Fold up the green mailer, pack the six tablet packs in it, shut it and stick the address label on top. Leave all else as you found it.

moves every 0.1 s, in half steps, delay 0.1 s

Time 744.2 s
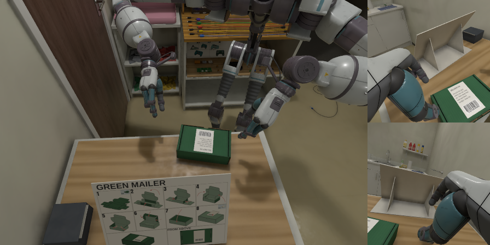C553 R480654385523578442476447419037t521518653i521598654m509554593e425606540 L558650363460591513530500595038t521482653i521402655m509445593e704615371

hold
hold
hold
hold
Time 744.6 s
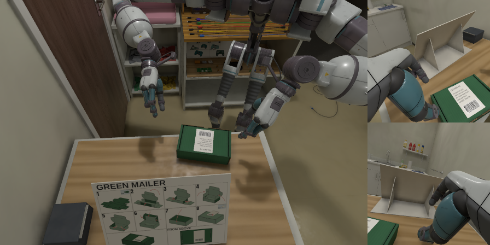C553 R480654385523578442476447419037t521518653i521598654m509554593e425606540 L558650363460591513530500595038t521482653i521402655m509445593e704615371

hold
hold
hold
hold
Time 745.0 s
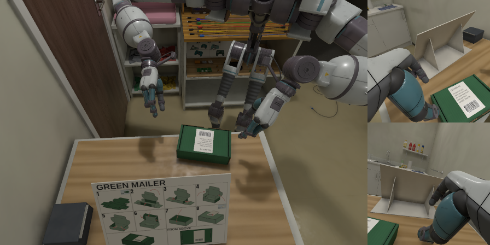C553 R480654385523578442476447419037t521518653i521598654m509554593e425606540 L558650363460591513530500595038t521482653i521402655m509445593e704615371

hold
hold
hold
hold
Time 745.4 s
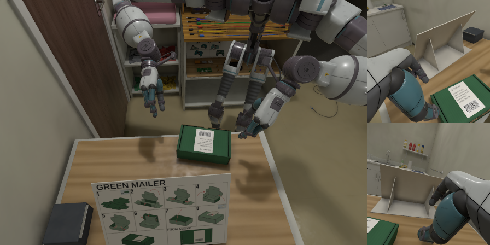C553 R480654385523578442476447419037t521518653i521598654m509554593e425606540 L558650363460591513530500595038t521482653i521402655m509445593e704615371

done
